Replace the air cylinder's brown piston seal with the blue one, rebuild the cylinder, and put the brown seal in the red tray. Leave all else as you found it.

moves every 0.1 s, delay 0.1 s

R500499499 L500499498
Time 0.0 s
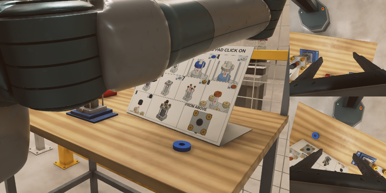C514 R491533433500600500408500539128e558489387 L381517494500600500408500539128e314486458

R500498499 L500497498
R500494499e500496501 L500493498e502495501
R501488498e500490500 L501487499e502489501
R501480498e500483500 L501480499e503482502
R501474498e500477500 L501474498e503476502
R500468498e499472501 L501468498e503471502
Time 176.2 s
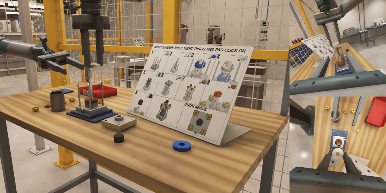C514 R458528469500600500561500579047e493467389 L429532495571522434430518431070e300500564

R548523453 L471485544534521494500
R547528455 L467484549534521495500e494445520
R546533456 L464481554534521497500e490441519
R544536457 L461479559534521498500e488442516
R543540458 L458475562533521499500e486443513
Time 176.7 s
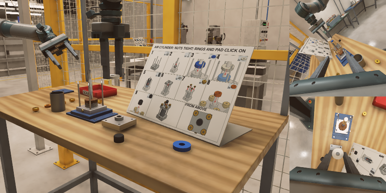C514 R477538452499600500561501579047e490466366 L417526513555549432418548468070e296478572

R541542460 L455472565533520500500e483444510
R540544462 L453469566531519502500e483447507
R538547463 L452466566530518503500e482449505
R537549464e493504484 L451463564527516504500e481452502
R533552467 L450461562526515505500
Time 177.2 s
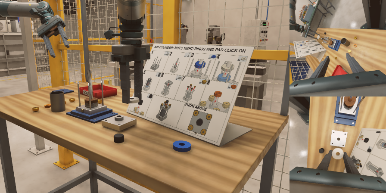C514 R493555437499600500561501579047e486468354 L400515539539575447415552512070e288458575

R527548474 L449458559524513506500
R518544482 L448457557523513507500
R509534490 L446455554521512508500e481463496
R503523495 L445453551520511508500e479462494
R500513498 L443451547519510509500
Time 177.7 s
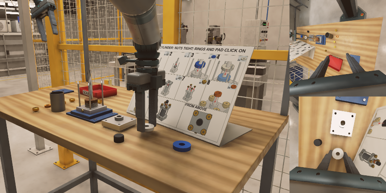C514 R502573429499600500561500579047e485470353 L381499561525591468416537541070e278442574

L441450544518509509500
L440448541516508509500
L440447538515507510500
L439447534514506510500e477472489
L439448530513505510500
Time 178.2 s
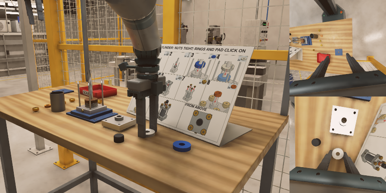C514 R502575429500600500562500579047e485471354 L356478579510599489419514557070e268431570

L446454523511504509500
L456463517508503508500e483481490
L471476509e491485493
hold
hold
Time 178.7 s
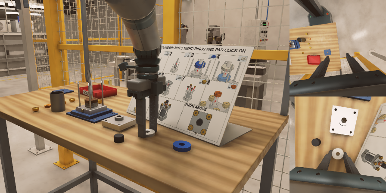C514 R502575429500600500562500579047e485471354 L340465586501600499421501561070e261424566

L498498500
hold
hold
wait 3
L500500498
hold
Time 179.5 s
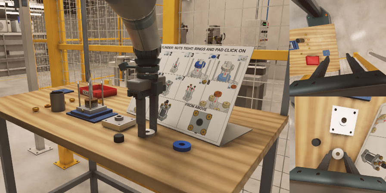C514 R502575429500600500562500579047e485471354 L340464586500600499421500561070e261423566

hold
hold
hold
R499501500500500500515
hold
hold
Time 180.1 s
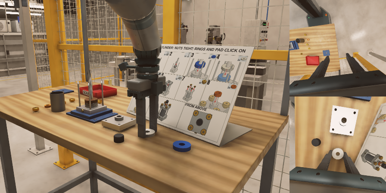C514 R502575429500600500562500579061e485471354 L340464586500600499421500561070e261424566

hold
R499494500
R498482501
R493466505
R485451513
R475444521
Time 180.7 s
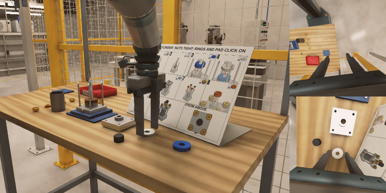C514 R501570430500600500561500579062e485469352 L340464586500600499421500561070e261424566

R468442529
R463444533
R460447536
R457450538e512498533
R455454539e513498540
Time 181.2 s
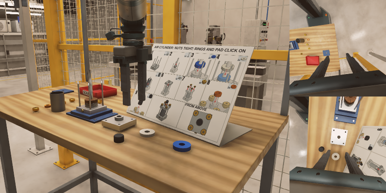C514 R487546443500600500562500579062e487466358 L340464586500600499421500561070e261424566

R454457541e514498547 L499499499
R452460543
R451465544
R448469546
R447477547500499500500
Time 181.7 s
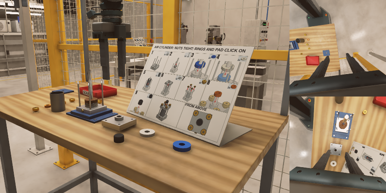C514 R469531460500600500562500579062e492466378 L340464586500600499421500561070e261423566

R445484548
R449493544e501506570
R457501537
R469505526
R482504515
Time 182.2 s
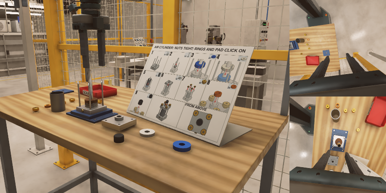C514 R451528475500600500561500579062e493469403 L340464586500600499421500561070e261423566

R492502506
hold
hold
hold
hold
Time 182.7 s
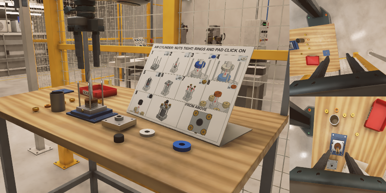C514 R448529478500600500561500579062e492469405 L340464586500600499421501561070e261423566

hold
hold
R500499498
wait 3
R500510499
R500521499
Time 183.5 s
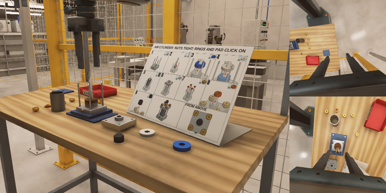C514 R449531478500600500561500579062e492470405 L340464586500600499421501561070e261423566

R499535499
R499544499
R499549499
R499552499
R499551499
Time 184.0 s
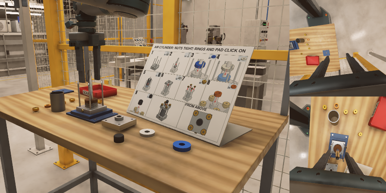C514 R448546478500600500561500579062e491478404 L340464586500600499421501561070e261423566

R499549499
R499539499
R499528499
R500516499
hold
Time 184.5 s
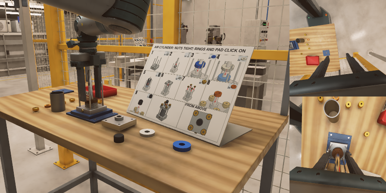C514 R448561478500600500561500579062e489486403 L340464586500600499421501561070e261423566

hold
R500500499500500500500
hold
R499499499500500500460
R499499499500500500460
R499499499500500500460
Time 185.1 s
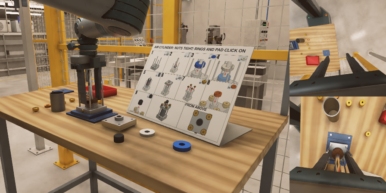C514 R448562478500600500561500579048e488486403 L340464586500600499421501561070e261423566

R500499499500500500490
R500495499500500500490
R500487499500500500490
R500472499e505484503
R500455499
R500441499
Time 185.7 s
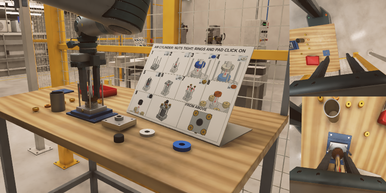C514 R448557478500600500561500579047e490483403 L340464586500600499421500561070e261423566

R499432499
R499434499
R500441499
R500457499
R500474499
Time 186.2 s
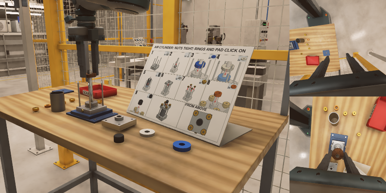C514 R448532478500600500561500579047e492471405 L340464586500600499421501561070e261424566

hold
hold
hold
hold
R494494507
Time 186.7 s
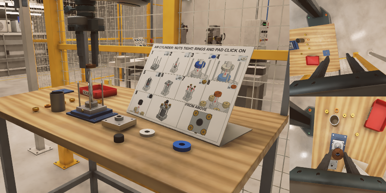C514 R448529478500600500561500579047e492470406 L340464586500600499421501561070e261424566

R488491518
R479494534
R472504547e488503558
R468518552e483511562
R468531552
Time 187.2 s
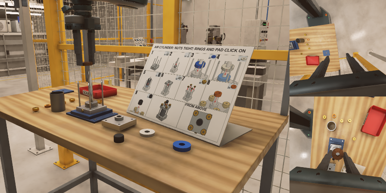C514 R441529491500600499561501579047e489470422 L340464586500600499421500561070e261423566

R471543547
R474551542
R477558536
R480562531
R483566525
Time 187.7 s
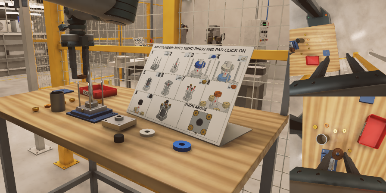C514 R431548507500600499561501579047e480482439 L340464586500600499421501561070e261423566

R487567520
R491562513
R495554507
R498540502
R500528499
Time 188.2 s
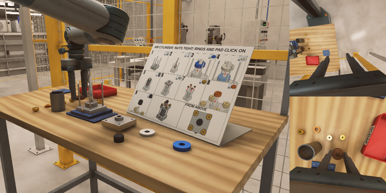C514 R427573513500600499561501579047e473495443 L340464586500600499421501561070e261423566

R500515499
hold
hold
hold
R500501499500500500515
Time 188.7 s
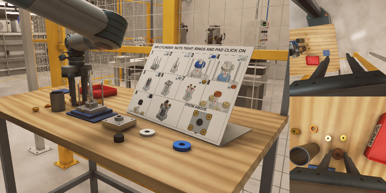C514 R427575513500600500561500579048e472497442 L340464586500600499421501561070e261423566

hold
hold
hold
R500493499
R500481499
R501463499
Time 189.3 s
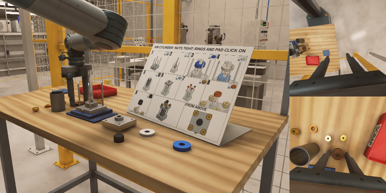C514 R427574514500600500561500579062e473496442 L340465586500600499421501561070e261423566

R501445498
R503433495
R506427492
R512428485500500500500
R519431478
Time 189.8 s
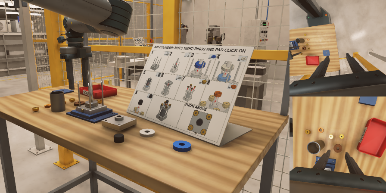C514 R429550512500600500561500579062e478484442 L339464586500600499421501561070e261423566

R527438469
R535447460
R541457453
R545468448
R548478445
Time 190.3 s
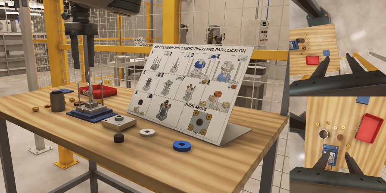C514 R442530498500600501561499579062e488472426 L340464586500600499421501561070e261423566

R550486443
R550494442
R550500442e510490424
R551505442
R550509442
